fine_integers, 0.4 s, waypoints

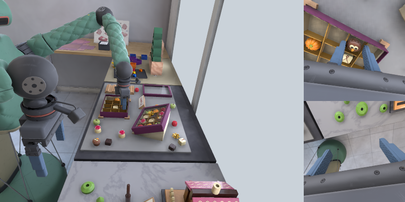R 545 -564 1052, 0 0 -100, 0 -100 0, 110. L 691 -29 867, 0 0 -100, 25 -97 0, 39. Base. Camera 745 -923 1428, 10 86 -50, 99 -6 9
54478,-56383,105168,-31405,4,28,11000,69119,-2879,86721,-31158,-3898,-7,3944,0,0,0

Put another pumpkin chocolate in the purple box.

54468,-56400,105163,-31414,4,38,11000,69136,-2930,87472,-31156,-3898,-8,3944,-1,-4,-1
